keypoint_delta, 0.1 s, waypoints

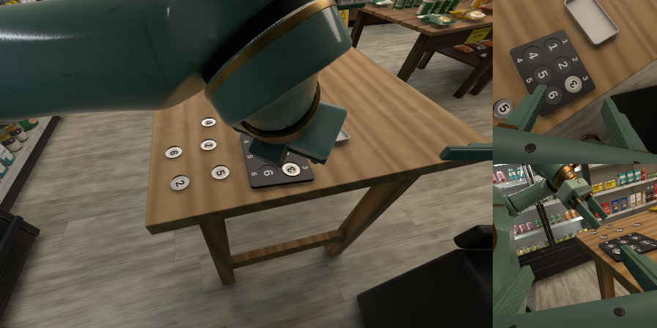R 277 206 137, -99 7 7, 7 -1 100, 110. L 64 217 224, 28 83 48, 87 0 -50, 70. Camera 325, 0 76 65, 100 0 0

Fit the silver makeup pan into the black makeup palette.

done
